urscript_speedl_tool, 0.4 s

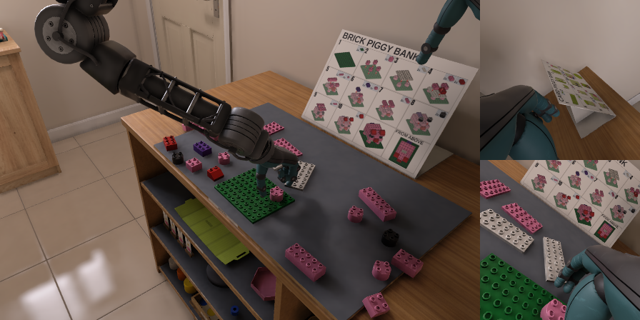R 77 565 693, 2 100 0, 81 -1 59, 57, tips 15 10 124, 24 82 125, 7 83 126, -10 41 61. L 314 207 515, 0 100 0, -60 0 80, 96, tips 15 12 123, 21 -106 124, 4 -106 125, -13 -107 122. Base. Camera 614, -1 58 82, 100 1 0

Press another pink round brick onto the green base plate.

speedl(in_tool([0.187, -0.012, -0.031, 0.02, 0.01, 0.30]), a=5) # right
rq_move(99) # right
set_thumb([0.000, 0.000, 0.000]) # right
set_index([0.000, 0.000, 0.000]) # right
set_middle([0.000, 0.000, 0.000]) # right
set_ring([0.000, 0.002, 0.003]) # right
speedl(in_tool([0.000, 0.000, 0.000, 0.00, 0.00, 0.00]), a=5) # left
rq_move(0) # left
set_thumb([0.000, 0.000, 0.000]) # left
set_index([0.000, 0.000, 0.000]) # left
set_middle([0.000, 0.000, 0.000]) # left
set_ring([0.000, 0.000, 0.000]) # left
set_base([0.000, 0.000, 0.000])
